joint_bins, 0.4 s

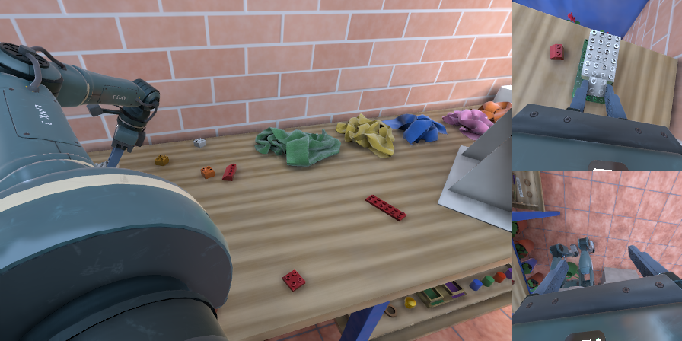R joints 131 68 -95 116 -60 112 -127, 330 -301 278, 0 0 -100, 0 -100 0, 110. L joints 26 108 -60 67 -89 88 127, 106 767 79, -55 17 -82, 29 96 1, 30. Torso joints 300. Base. Head 54 34. Camera 81 71 446, 49 67 -57, 81 -59 0

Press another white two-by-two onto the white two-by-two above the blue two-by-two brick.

128 128 128 128 128 128 128 255 127 125 125 127 128 124 129 0 128 128 128 128 128 128
